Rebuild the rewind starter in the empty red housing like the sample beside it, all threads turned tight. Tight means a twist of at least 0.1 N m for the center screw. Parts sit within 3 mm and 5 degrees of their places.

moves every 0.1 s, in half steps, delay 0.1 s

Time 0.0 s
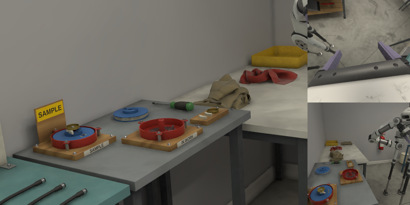C516 R599554536498573432412466466110e617565647

hold
B504501500
B514502500
B528504500
B542507500
B554509500
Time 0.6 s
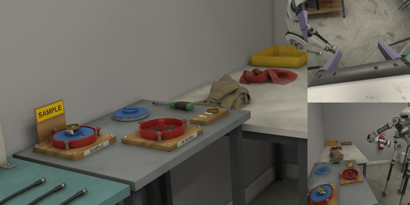C516 R591554541498573432412466466110e608565652

B562510500
B565510500
B565510500
B561510501
B554509501
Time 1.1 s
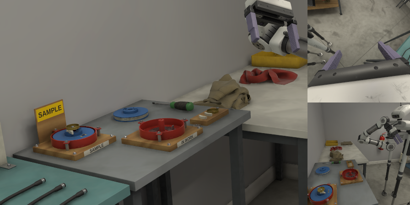C516 R563554557498573432412466466110e581565668

B544507500
B531505500
B517502500
hold
hold
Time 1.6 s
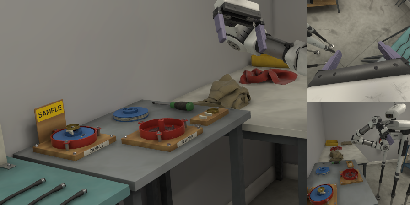C516 R550554565498573432412466466110e568565676

hold
hold
hold
hold
R499500502500500500468
R490506514500504500500
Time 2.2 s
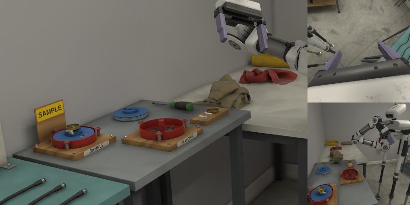C516 R551554565498573432412466466110e569565676

R479514529502510499500
R463524556505516497500
R449532577506522495500
R434540593506528493500
R429544602508532494500
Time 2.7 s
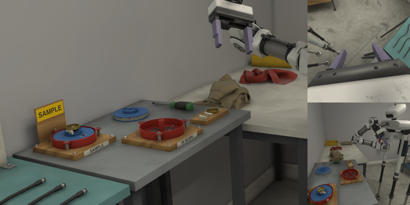C516 R542560577491575435408469476078e577571683

R425544607508534494500
R427544608507534492500
R427546608507532492500
R427546608507532492500
R427546608507534492500
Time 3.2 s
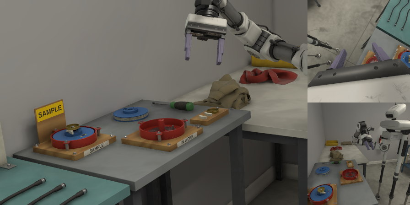C516 R524571604479580443403476502078e589577690

R427546608505534491500
R425546607504534493500
R425546607504532493500
R427544608505532491500
R427544608503534490500
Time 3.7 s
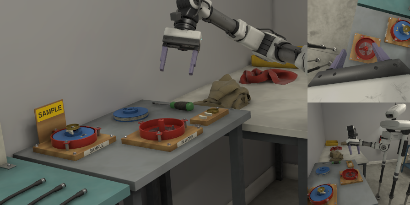C516 R506583632471583453406483529078e593580692

R427544608503534490500
R428546606503534490500
R428544606502534492500
R426544606500534492500
R425544607500532492500
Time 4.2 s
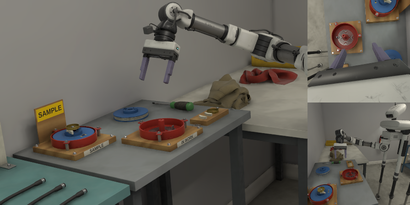C516 R488594659466587463417491555078e589580690

R426546606500532492500
R428548604500532492500
R429554600498532491500
R438564586498528493500
R449570569499524496500
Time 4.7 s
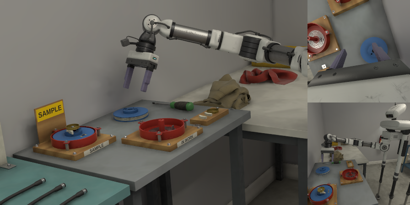C516 R471607686465589471434499575078e575579682

R469560541
R485540516502506501500
R494522500
R496512499
R498506499
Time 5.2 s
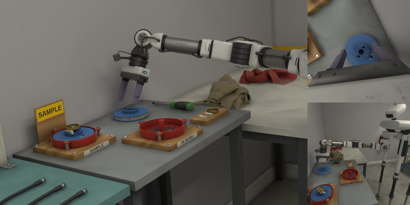C516 R466619693464589474441500581078e571583680

R498504499
hold
hold
hold
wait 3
R505512506499500502490
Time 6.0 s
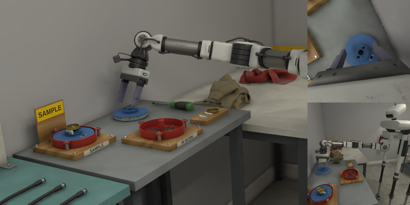C516 R465619693464589474441500581078e571583680

R510524509
R511532512
R507530506
R503520505
R501510502
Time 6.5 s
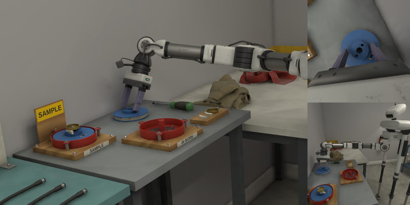C516 R467626695463589474441499581068e573587682

R500504500
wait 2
R500500500
hold
R500500500500500500460
R500500500500500500460
R500500500500500500460
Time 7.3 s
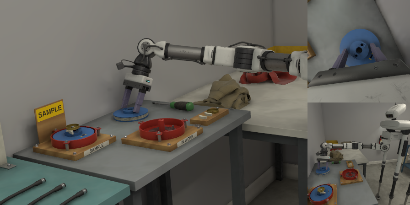C516 R467626695463589474441499581067e573587682

R500500500500500500460
R500500500500500500490
R500500500500500500490
R500500500500500500490
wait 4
R499484502500510500500
R499466502500520500500
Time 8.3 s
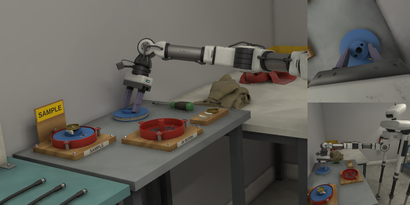C516 R467626696463589474443499582055e574587682

R499436504499538502500
R499416502500552500500
R506416485500566500500e536458521
R515434461500572500500
R525462434500576500500
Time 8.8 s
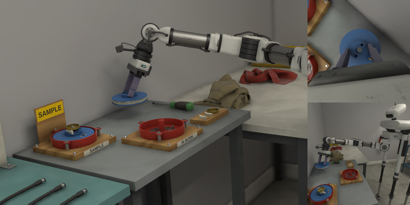C516 R468608693455589494486499599055e582578687

R534480418500576500500
R537492407498576499500
R542498404498578499500
R543500400499578498500
R544498398501578498500e458466471
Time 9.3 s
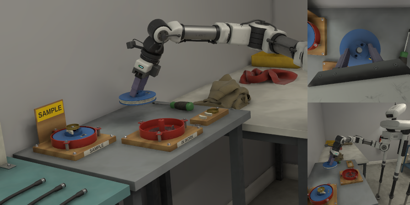C516 R478606670461589523550500587055e585567686

R544498398498576499500e448470464
R544500398498576499500e436474454
R546498399498578499500e434468448
R546500397500578500500e433456437
R543500402500572500500e438456434
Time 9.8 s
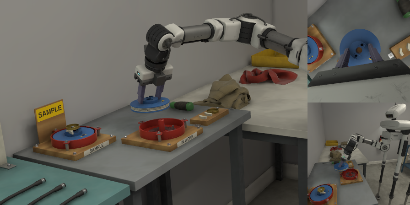C516 R489606644482589542593501538055e570559675

R538500413500564500500
R525506441498544499500
R514512467498524499500e481492478
R508514488498510499500e494484486
R504508493500506500500e499480489
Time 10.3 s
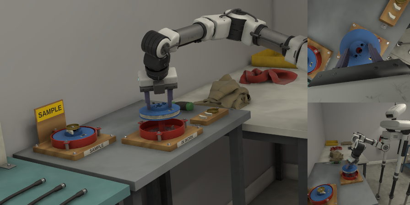C516 R495608631497589545600501505055e562554666

R503504497e500488494
R501502496
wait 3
R500500500
hold
hold
R498500499500502500500
R499502498
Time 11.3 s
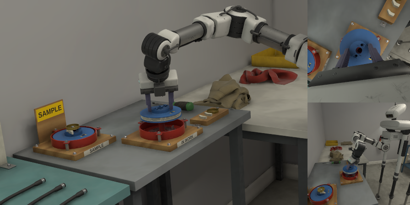C516 R495609630498589545600501504055e562553665

R499506496499502502500
R501508496
R500510500
R500510500
R500512500
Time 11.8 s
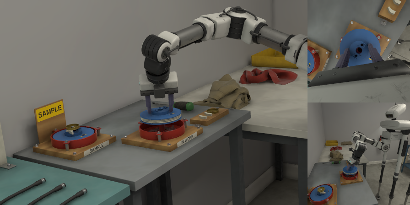C516 R495611630498590545600502502055e562554665

R500510500
R500510500
R500510500
R500510500
R500510500
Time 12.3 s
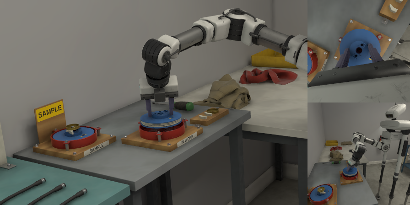C516 R495614630498589545600501502055e561555666

R500510500
R500510500
R500510500
R500510500
R500512500
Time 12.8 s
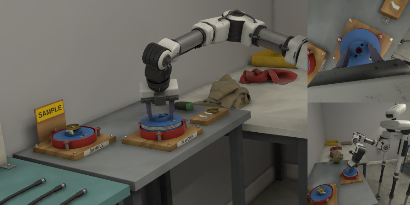C516 R495616630498590544600502502055e561556666

R500510500
R500510500
R500510500
R500512500
R501510498
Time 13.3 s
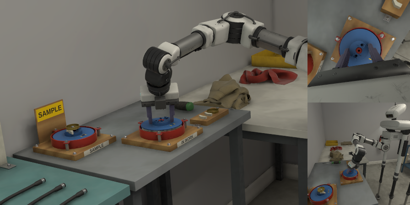C516 R495619630498589545600501502055e561558666

R501508498
hold
R500502500
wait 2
R500500500
R500500500500500500510
R500500500500500500509
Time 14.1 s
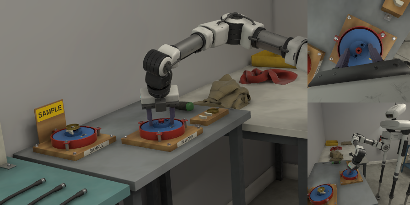C516 R495620629498589545600501502055e560558666

hold
hold
hold
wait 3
R500486500
R501470502498502501500
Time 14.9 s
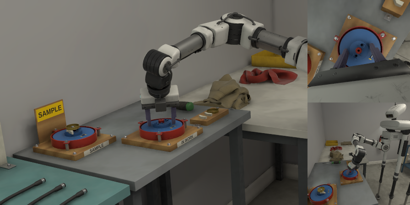C516 R495620629498589545600501502064e560558666

R508452509492504506500
R520448518483510514482
R539466536468518530500
R557490554457528542500
R572508569455536541500e658556610
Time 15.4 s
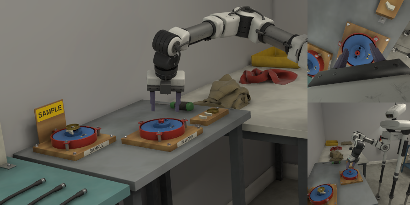C516 R502611636485595528598519489048e579556680

R579514573459540528500
R585520574465544505500
R589524576472544482500
R583532568478540469500
R569538555480534467500
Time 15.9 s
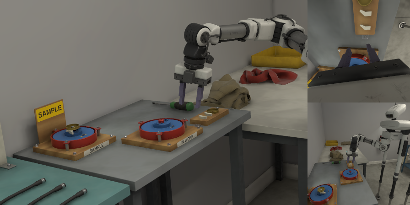C516 R523616655489599506585513449046e608567694

R542534533486522477500
R521528514493510488500
R507518504
R501512502501502498500
R499506502
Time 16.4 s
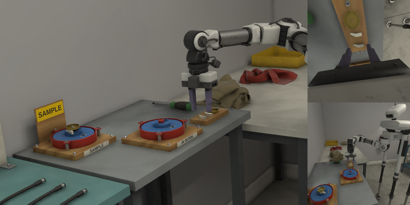C516 R529622659500600500580500440046e612570695

hold
hold
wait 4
R502508501500500500495
R504518501499500502500
R503522503
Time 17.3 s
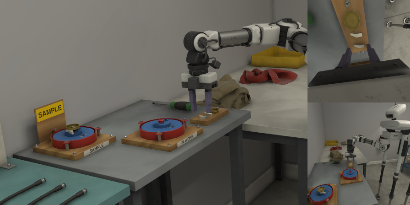C516 R529624659500600500580500440046e612571695

R501520502
R500512500
R501508498
R500502500
R500500500500500500487
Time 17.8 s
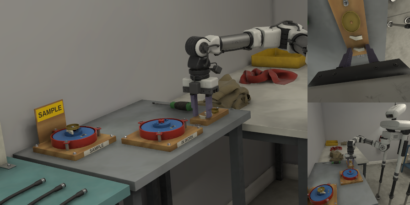C516 R530627659499600500580501440041e613573695

hold
hold
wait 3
R498486499500498500500
R495470496500490500500e492492498
R487446486500468500500e481482494
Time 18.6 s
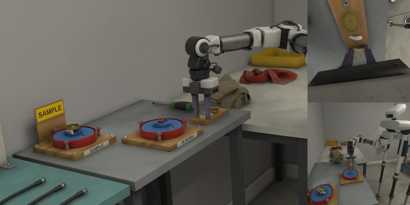C516 R529625660499600500580501441032e612572695

R478432477500444500500e465480492
R468434468500422500500
R461452462500406500500
R460474457500400500500
R460488457500398500500e447478481
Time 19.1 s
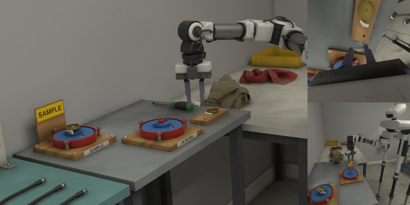C516 R522611652499600500600501497032e600568692

R460498459498398499500e449484481
R460500459500398500500e445498480
R460502457498398499500e443518481
R460502459500398500500
R460502459500398500500e451490475
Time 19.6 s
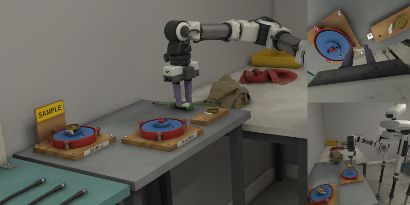C516 R512611642501600499566500576032e586568687

R460502459499396502500e457482475
R460500459499396502500
R460502459500398500500
R460502457500398500500
R460502459500398500500
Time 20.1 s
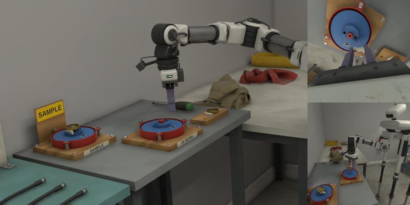C516 R502611631501600501482499598032e574567680

R463502462498406501500
R468506466498418499500
R478510477500442500500
R487514488502466501500
R495512494499486502500
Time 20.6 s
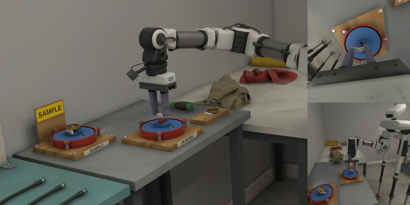C516 R494613623500600501424500565032e566570675

R499508498499492502500
R498504499
R498504499500498500500
hold
hold
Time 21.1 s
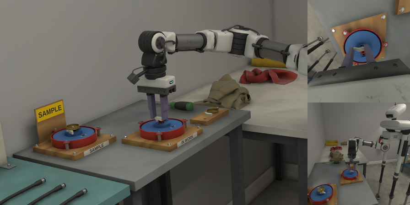C516 R494615623499600501420499561032e566571675

hold
R500500500500498500500
hold
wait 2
R500502500
R502506501499498502500
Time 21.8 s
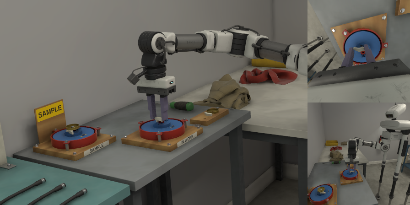C516 R493615623499600501420499560032e566571675

R502510501
R500510500
R501510498
R501508498
R500508500
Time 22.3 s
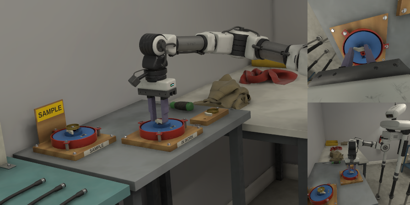C516 R494617622499600500419499559032e566572675

R500508500
R500506500
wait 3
R500500500500500500510
R500500500500500500507
hold
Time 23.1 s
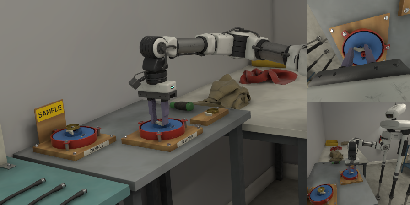C516 R494618622499600500419499559032e566573675

hold
hold
hold
R500482500
R503466505499500502507
R519458526503500511500
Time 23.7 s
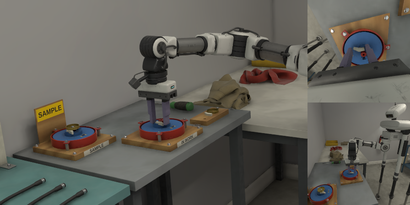C516 R494616623498600500419499559039e566571675

R541464553508502523500e571490550
R561478578511502532500
R573496592511500534500
R582508599507500525500
R586514598504502509500
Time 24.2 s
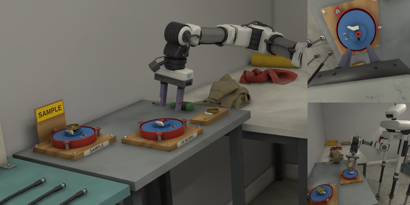C516 R507610639476597508423476559046e594572691

R591520595497502489500
R594526592491500473500e592524520
R590532584487500465500e569524512
R579536573487500465500e555502505
R551534546491500474500e533488501
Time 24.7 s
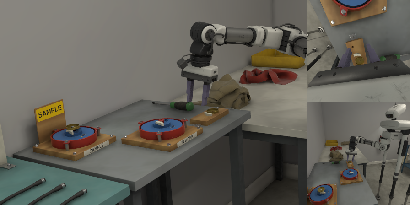C516 R530617662490599503421491560046e617577696

R525528522498500487500e515480498
R507522506500500494500
R503514503
R501506502
hold
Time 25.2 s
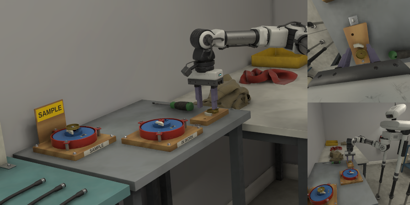C516 R535622667500600500420500560046e619575696

R500502500
hold
hold
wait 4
R500508500500502500495
R500516500499502502500
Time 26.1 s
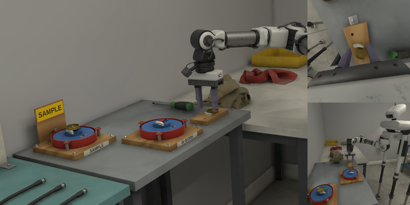C516 R535623667500600500420500560046e619575696

R500522500
R500520500
R500512500
R500506500
hold
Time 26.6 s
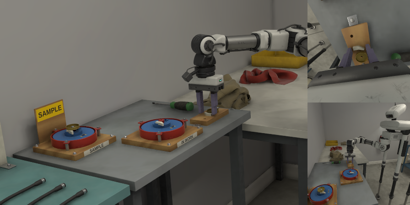C516 R535627667499600500421499561041e620577696

R500502500500500500487
R500500500
hold
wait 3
R500488500
R497472497
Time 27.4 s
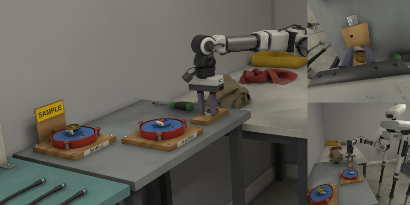C516 R535627667499600500421499561032e620577696

R486448490
R475434480
R451436459
R431450443
R414470429501498498500
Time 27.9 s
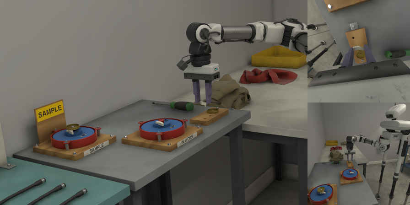C516 R528614661499600500421499561032e608569694

R410488424
R408498421
R410502424
R418506431
R428508440
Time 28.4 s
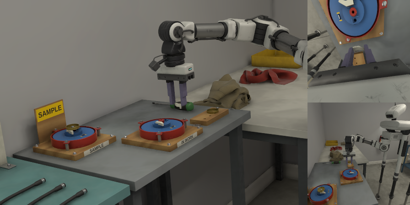C516 R505611642500600500420501560032e581565684

R453512461
R475512478
R490512493
R493508496
R497506497
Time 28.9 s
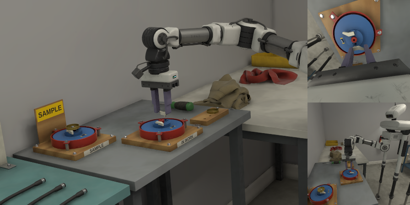C516 R496614635500600500420500560032e574566680

hold
R500502500
hold
hold
hold
